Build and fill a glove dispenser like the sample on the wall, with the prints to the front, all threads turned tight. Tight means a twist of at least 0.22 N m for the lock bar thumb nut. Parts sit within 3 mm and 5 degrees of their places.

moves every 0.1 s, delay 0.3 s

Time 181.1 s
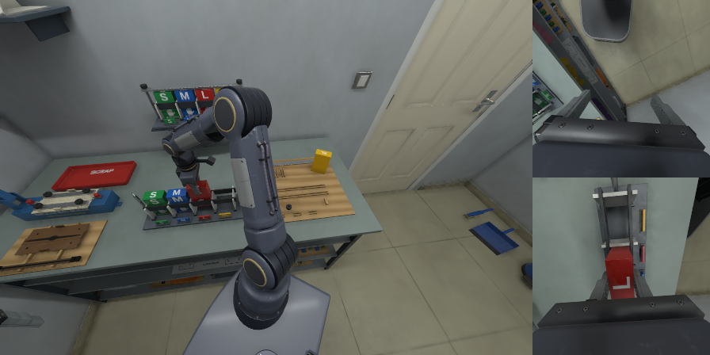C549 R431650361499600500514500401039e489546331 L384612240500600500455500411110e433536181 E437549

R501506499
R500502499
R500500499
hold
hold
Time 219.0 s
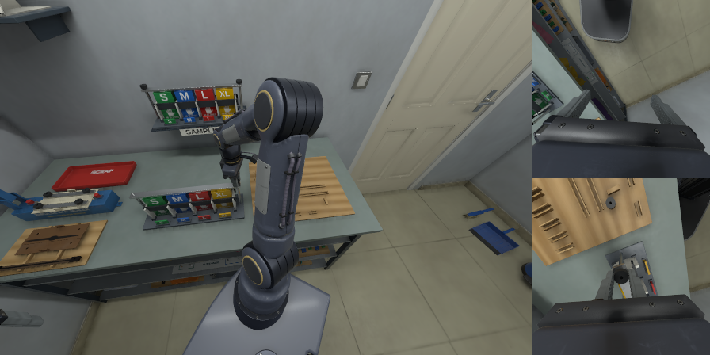C549 R471644366500600500465500406026e509538318 L383612240500600500455500411110e432536181 E437549

R501501500500555500500
R501501500500554500500
R501501500500554500500
R501501500500555500500
R501501500500555500500
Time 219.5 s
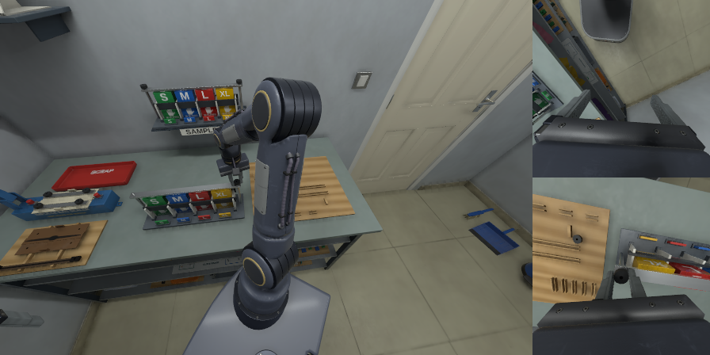C549 R471644366500600500402500481026e509538317 L383612240500600500455500411110e432536181 E437549

R501501500500555500500
R501501500500555499500
R501501500500555499500
R501501500500555500500
R502501500500555500500
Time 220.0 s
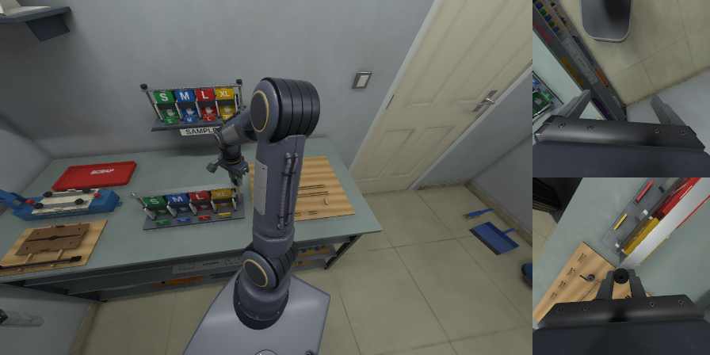C549 R470644366500600500433500574026e508537317 L383612240500600500455500411110e432536181 E437549

R502501499500555500500
R502501499500555500500
R502501499500551500510
R501501499500532500507
R501501499500512500500
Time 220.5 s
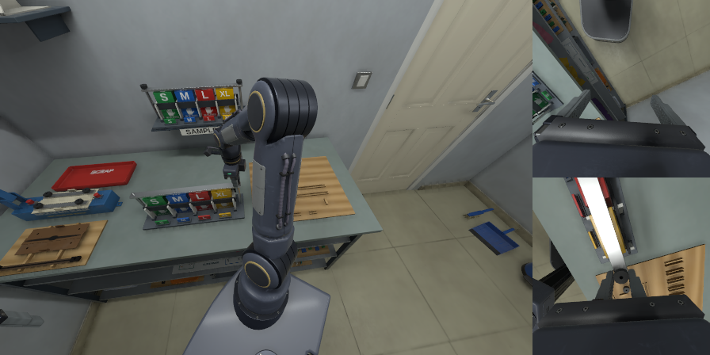C549 R471644366500600500529500596026e507537316 L383612240500600500455500411110e432536181 E437549

hold
hold
hold
R501499499
hold
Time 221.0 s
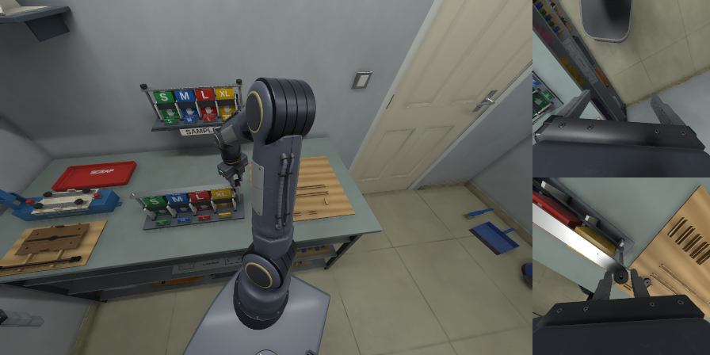C549 R471644366500600500564500576033e506537316 L383612240500600500455500411110e432536181 E437549

hold
R501498499500477500500
R501496499500453500500
R501497500500445500500
R501498500500444500500
R501499499500445500500
R501499499500445500500
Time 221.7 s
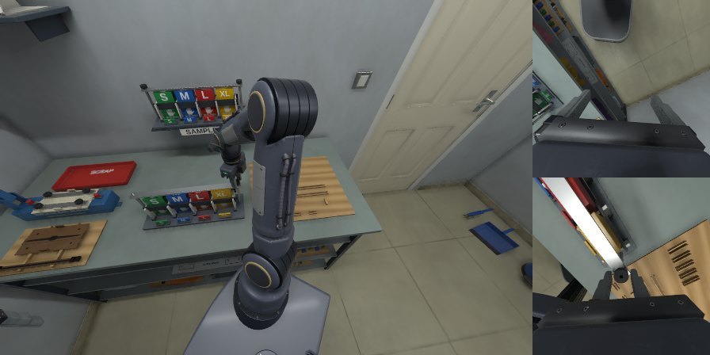C549 R471643366500600500515500599033e507537316 L383612240500600500455500411110e432536181 E437549

R500499499500444500500
R500499499500444500500
R501500499500445500500
R501500499500446500500
R501499499500444500500
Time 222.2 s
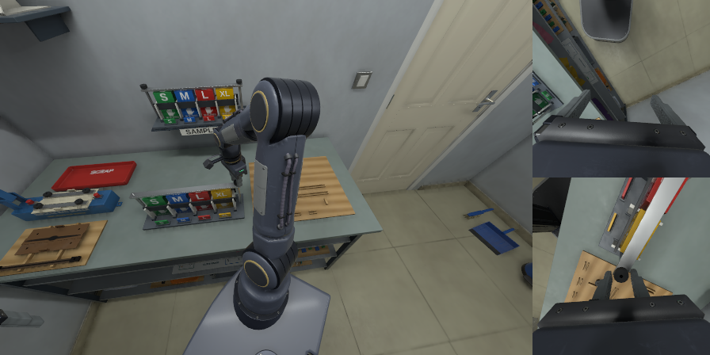C549 R471643366500600500421500562033e508537316 L383612240500600500455500411110e432536181 E437549

R500499499500445500500
R501499499500445500500
R501500499500444500500
R501500499500445500500
R500499499500444500500
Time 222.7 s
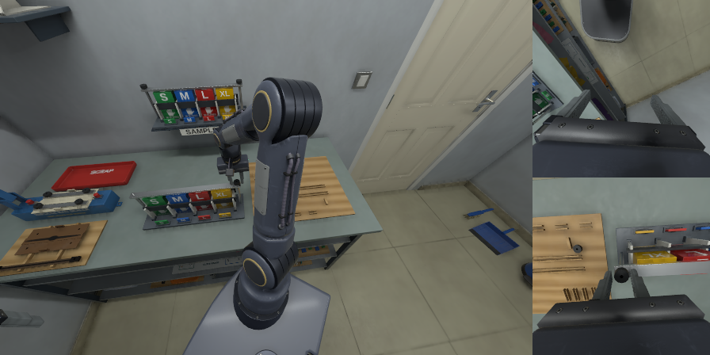C549 R471643366500600500407500463033e509537317 L383612240500600500455500411110e432536181 E437549

R500499499500446500500
R501499499500444500500
R501499500500445500500
R501499500500445500500
R501500499500445500500
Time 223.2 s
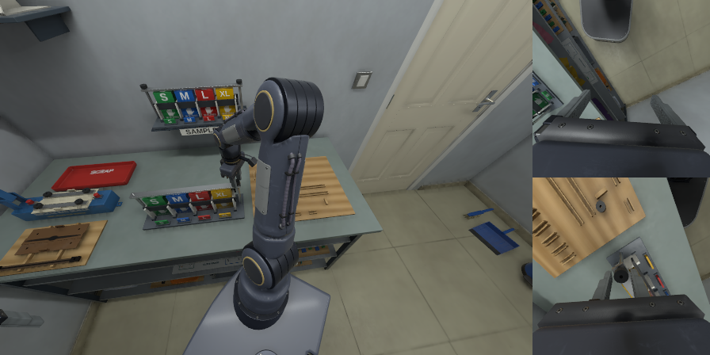C549 R471643366500600500486500401033e510538317 L383612240500600500455500411110e432536181 E437549

R501500499500446500500
R501499499500445500500
R500499499500445500500
R500499499500445500500
R501499499500445500500
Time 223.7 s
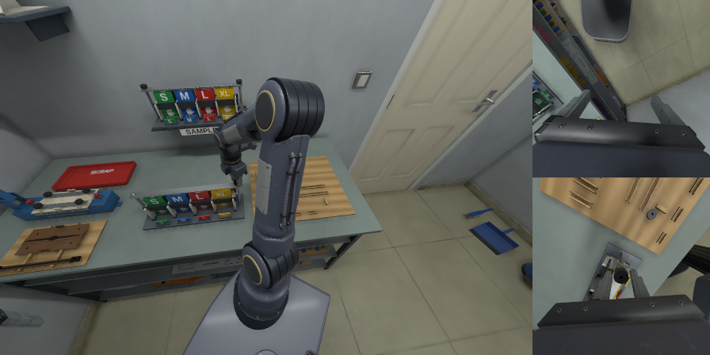C549 R471643366500600500578500438033e510538317 L383612240500600500455500411110e432536181 E437549

R501499499500445500500
R501499499500448501494
R501500499500468501500
R500500499500488500500
hold
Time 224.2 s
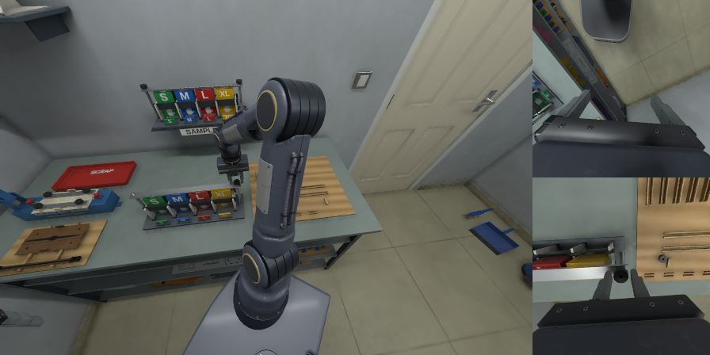C549 R471643366500600500594500535033e511538318 L383612240500600500455500411110e432536181 E437549

R501499499500500500494
hold
R501499499500500500494
hold
R501499499500500500494
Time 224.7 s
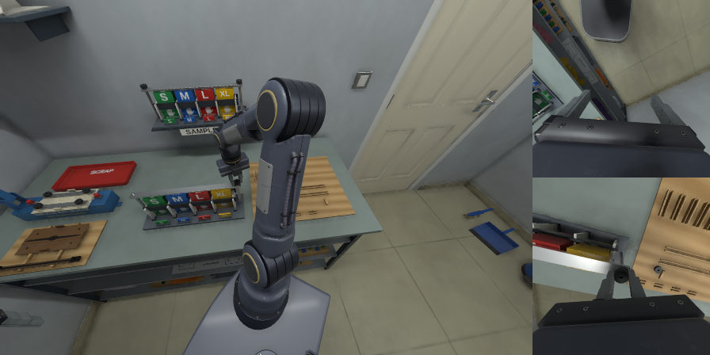C549 R471643366500600500589500545024e511538318 L384612240500600500455500411110e432536181 E437549

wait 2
R501499499500523500500
R501500499500547500500
R501500499501555500500
R501500499500556500500
R501500499500554500500
R501500499500555500500
R501500499500556500500
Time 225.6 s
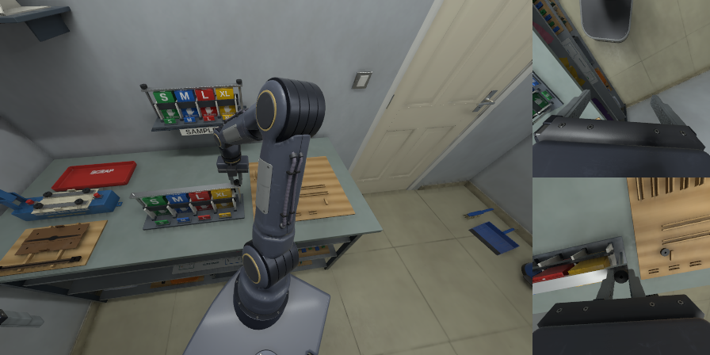C549 R471643366500600500598500480024e511538318 L383612240500600500455500411110e432536181 E437549

R501499499500556500500
R501499499500555500500
R501499499500555500500
R501499499500556500500
R501499499500556500500
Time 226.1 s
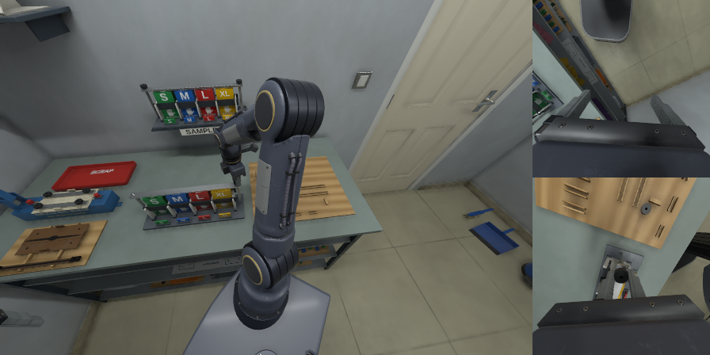C549 R471643366500600500533500405024e510538317 L383612240500600500455500411110e432536181 E437549

R501499499500556500500
R501499500500555500500
R501499500500556500500
R501499500500556500500
R501499500500556500500
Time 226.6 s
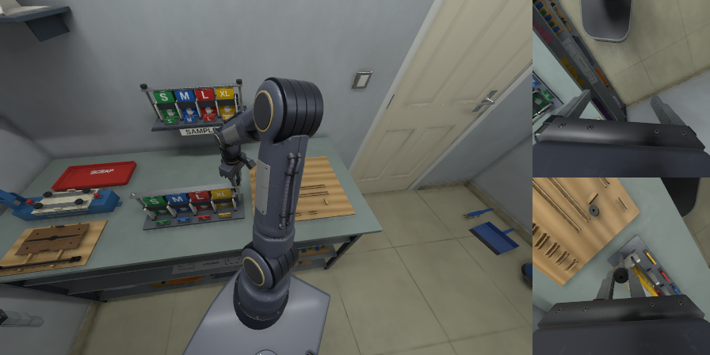C549 R471644366500600500434500425024e509538317 L384612240500600500455500411110e432536181 E437549

R501499500500555500500
R501499500500556500500
R501499500500556500500
R501499500500557500500
R501499500500556500500
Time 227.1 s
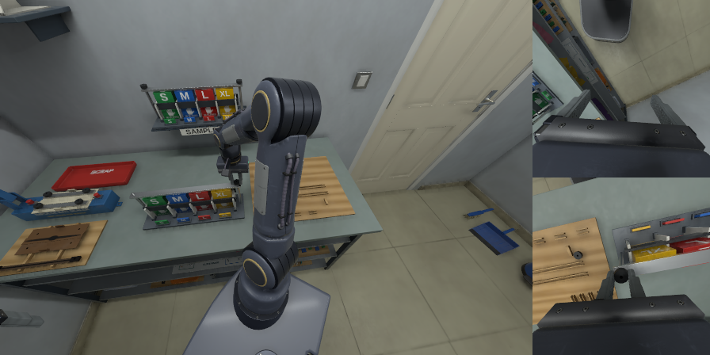C549 R471644366500600500402500519024e509537317 L383612240500600500455500411110e432536181 E437549

R501499500500556500500
R501499500501555500500
R502499500501556500500
R502499499501556500500
R502499499501556500500
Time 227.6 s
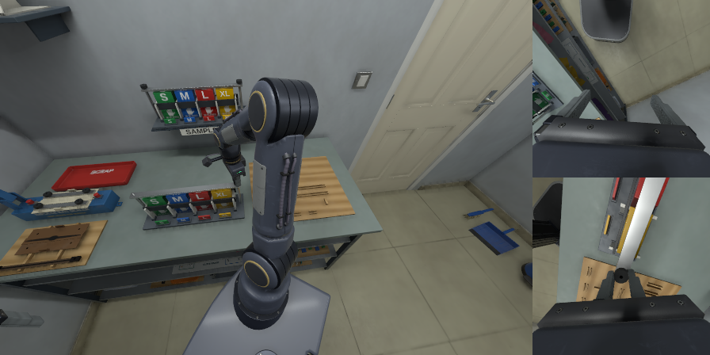C549 R471644366500600499468501595024e507537316 L384612240500600500455500411110e432536181 E437549

R502499499500551500510
R502499499500533500509
R501499499501512499500
hold
hold
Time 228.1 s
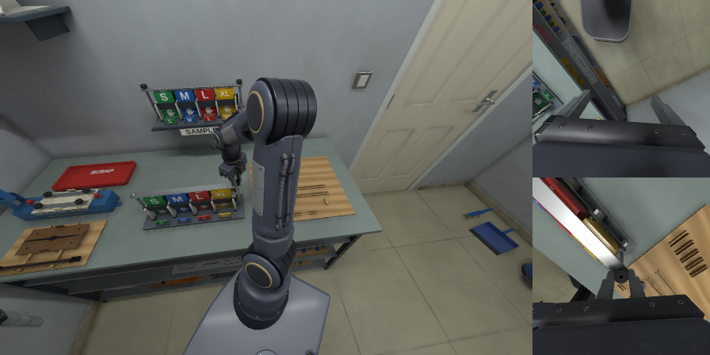C549 R471644366500600499561501579025e507537316 L384612240500600500455500411110e433536181 E437549

hold
R501499499
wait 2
R501499499500477501500
R501499499500453501500
R501499499500444500500
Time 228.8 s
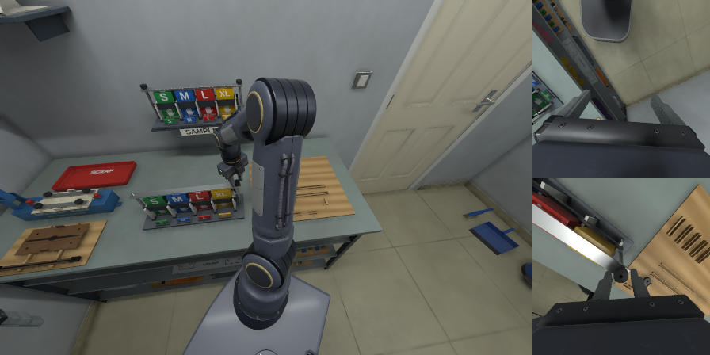C549 R471643366501600500565500576033e507537316 L383612240500600500455500411110e432536181 E437549

R500500500500444500500
R500500500500444500500
R501499499500445500500
R501499499500444500500
R501499499500445500500
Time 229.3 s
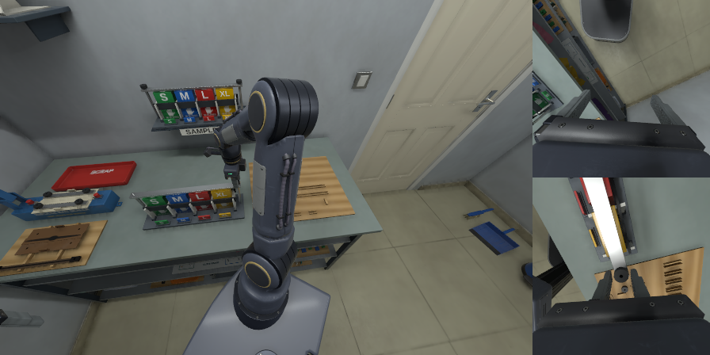C549 R471644366500600500485500599033e507537316 L383612240500600500455500411110e432536181 E437549

R500499499500445500500
R501499499500444500500
R501499499500446500500
R501499499500445500500
R500499499500445500500
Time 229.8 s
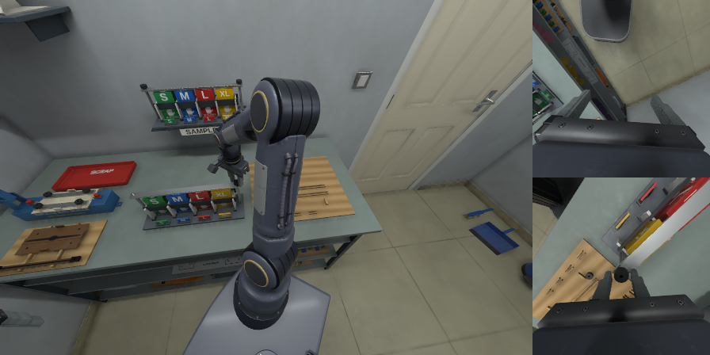C549 R471643366500600500407500536033e509537317 L383612240500600500455500411110e432536181 E437549

R501500499500444500500
R501500499500444500500
R501499499500444500500
R500499499500444500500
R500499500500445500500
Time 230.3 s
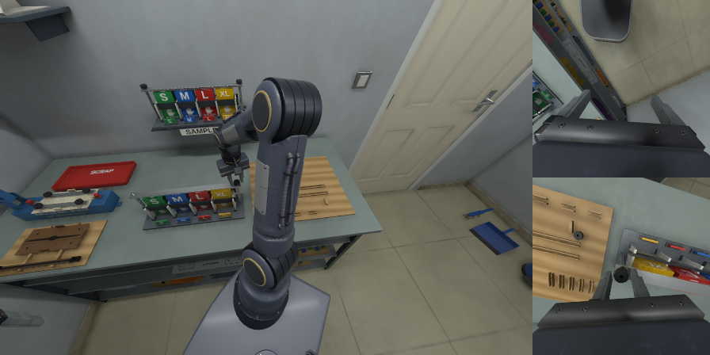C549 R471644366500600500422500437033e509538317 L383612240500600500455500411110e432536181 E437549

R501499499500445500500
R501499499500445500500
R501500499500443500500
R501500499500444500500
R501499499500446500500
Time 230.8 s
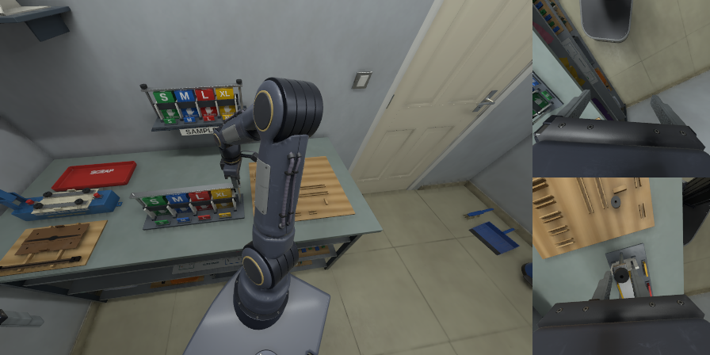C549 R471643366500600500515500401033e510538317 L383612240500600500455500411110e432536181 E437549

R501499499500445500500
R500499499500444500500
R500499499500445500500
R501499499500446501500
R501499499500449501494
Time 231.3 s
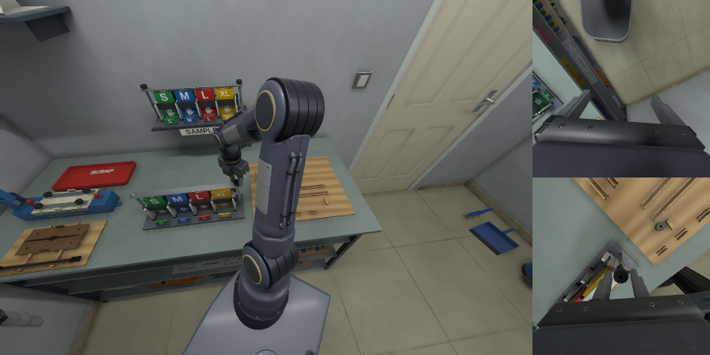C549 R471644366500600500594500465033e510538318 L383612240500600500455500411110e432536181 E437549

R501500499500468500500
R500500499500486500500
hold
R501499500500500500494
hold
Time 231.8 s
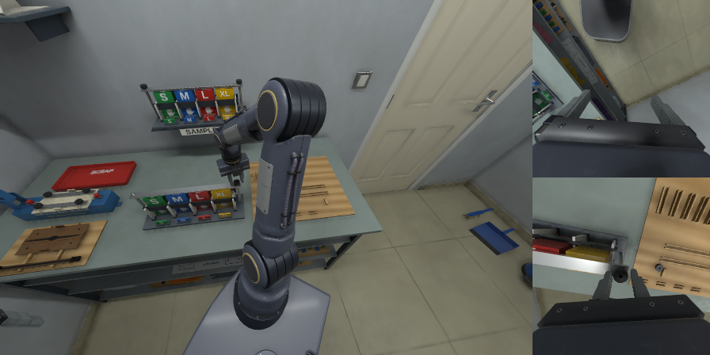C549 R471644366500600500590500543033e511538318 L383612240500600500455500411110e432536181 E437549

R501499500500501500494
hold
hold
R501499500500523500500
R501500500500546500500
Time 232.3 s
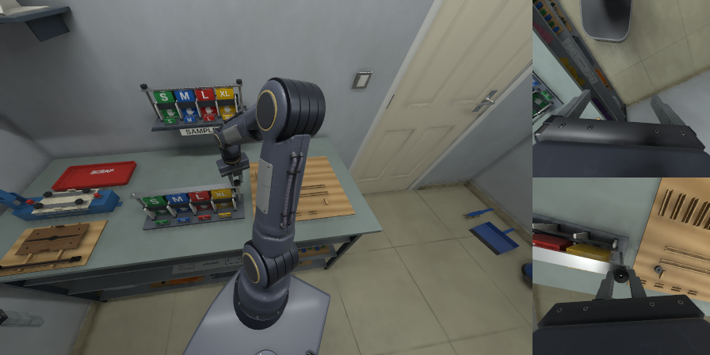C549 R471644366500600500590500544026e511538318 L383612240500600500455500411110e432536181 E437549

R501500500501555500500
R501500500501557500500
R501500500500556500500
R501500500500555500500
R501500500500555500500
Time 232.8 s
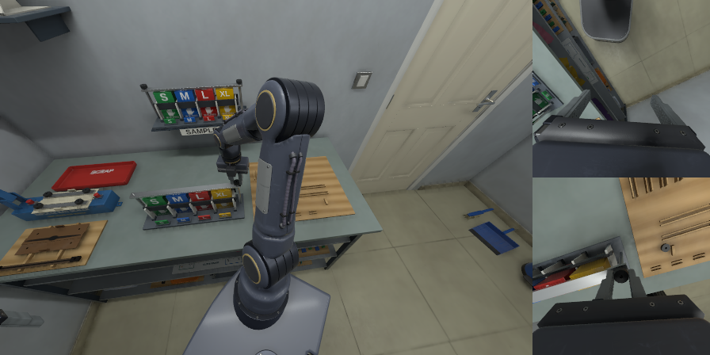C549 R471644366500600500595500470026e510538318 L383612240500600500455500411110e432536181 E437549

R501500500500556500500
R501499500500556500500
R501499499500556500500
R502499499500555499500
R502499499500554499500
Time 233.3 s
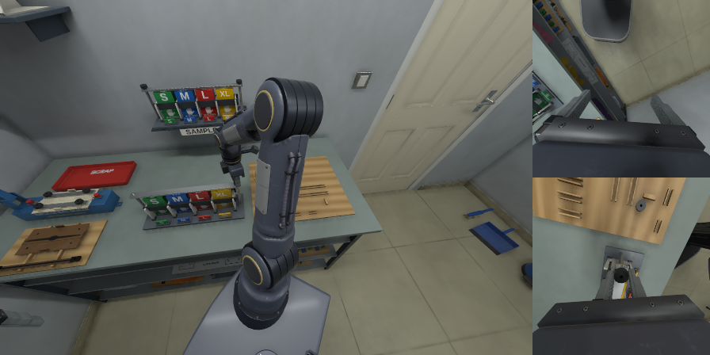C549 R471644366500600500521500402026e510538318 L383612240500600500455500411110e432536181 E437549

R501499499500555500500
R501499499500556500500
R501499499500556500500
R501499499500556500500
R501499499500555500500
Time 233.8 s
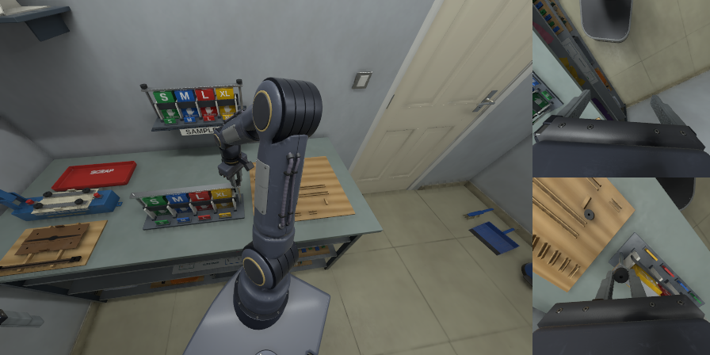C549 R471644366500600500426500433026e509538317 L384612240500600500455500411110e432536181 E437549

R501499499500555500500
R501499499500556500500
R501499499500555500500
R501499499500555500500
R501499499500556500500
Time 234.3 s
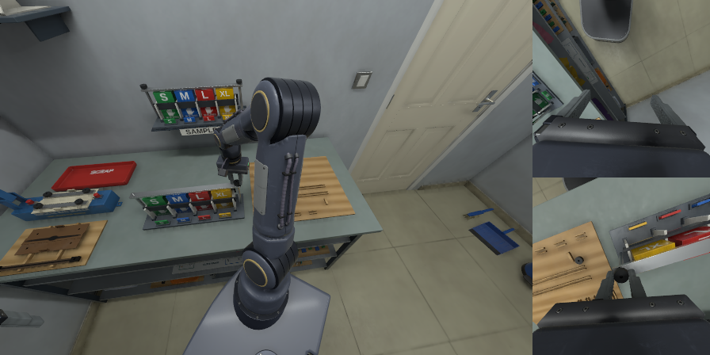C549 R471644366500600500405500531026e508537317 L384612240500600500455500411110e432536181 E437549

R501499499500555500500
R501499499500555500500
R501499499500556500500
R501499499500556500500
R501499499500556500500
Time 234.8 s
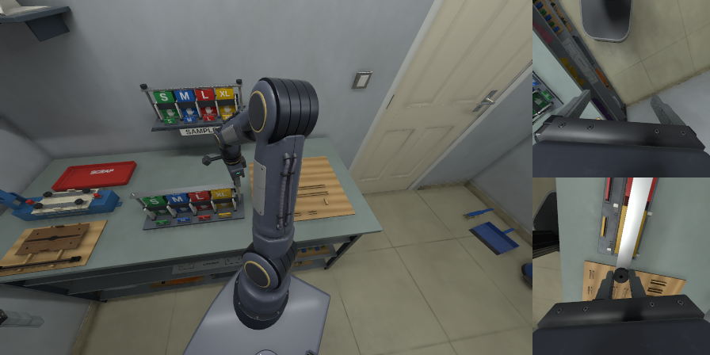C549 R471644366500600500479500598026e508537316 L384612240500600500455500411110e432536181 E437549

R501499499500552500510
R501499499500532500507
R501499499500513500500
hold
hold
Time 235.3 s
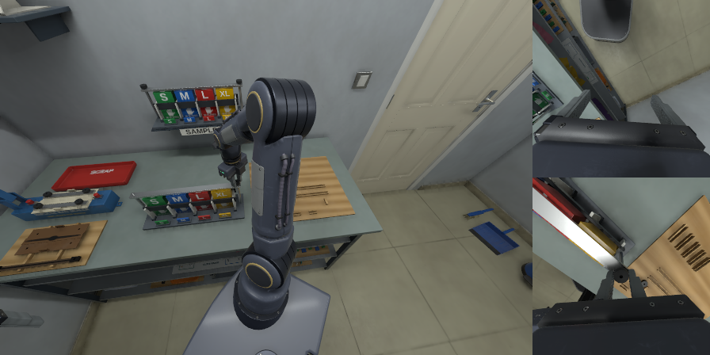C549 R471644366500600500564500577034e507537316 L384612240500600500455500411110e432536181 E437549

hold
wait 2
R501499500500477500500
R501499500500453500500
R501499499500446500500
R501499499500445500500
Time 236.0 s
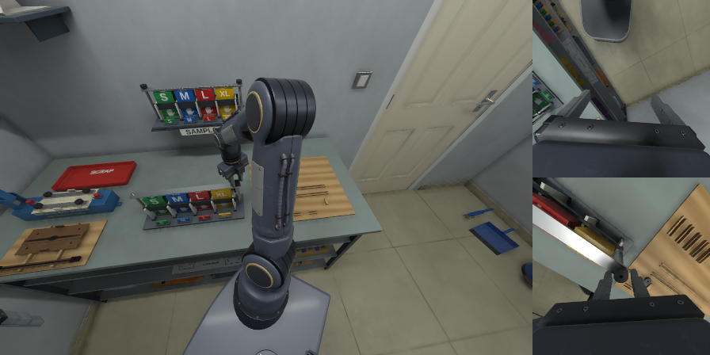C549 R471644366500600500562500578033e507537316 L383612240500600500455500411110e432536181 E437549

R501499499500445500500
R500499499500444500500
R500500499500444500500
R501500499500445500500
R501499499500444500500
